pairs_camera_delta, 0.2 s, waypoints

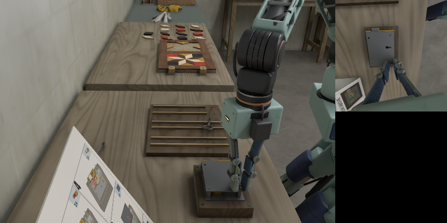R 154 144 693, -2 89 46, 97 -9 22, 15. Base. Camera 520, 1 -89 -46

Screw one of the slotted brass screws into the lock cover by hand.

position x=+0 y=+0 z=+0 rotation rx=+0.4 ry=-24.9 rz=-12.8
